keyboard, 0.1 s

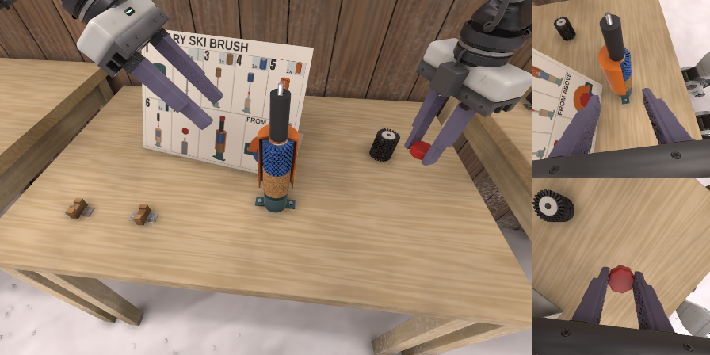R 282 313 343, 0 100 0, 32 0 -95, 35. L -94 234 360, 63 77 -7, -11 0 -99, 62. Camera 486, 0 75 66, 100 0 0

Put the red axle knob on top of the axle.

R> a21 r16 w1 q3 x4
